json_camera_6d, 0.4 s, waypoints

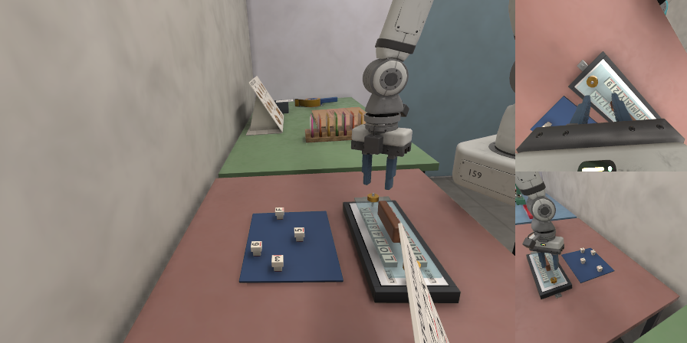R 270 21 675, 9 93 36, 72 19 -67, 38. Base. Camera 397, -9 -93 -37
{"arm": {"position": [0.270, 0.021, 0.675], "rotation": [0.689, -0.316, 0.653, 0.720, 0.192, -0.667], "gripper": 0.038}, "base": [0.000, 0.000, 0.000]}

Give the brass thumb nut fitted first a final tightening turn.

{"arm": {"position": [0.274, 0.028, 0.707], "rotation": [0.356, -0.373, 0.857, 0.931, 0.059, -0.361], "gripper": 0.038}, "base": [0.000, 0.000, 0.000]}
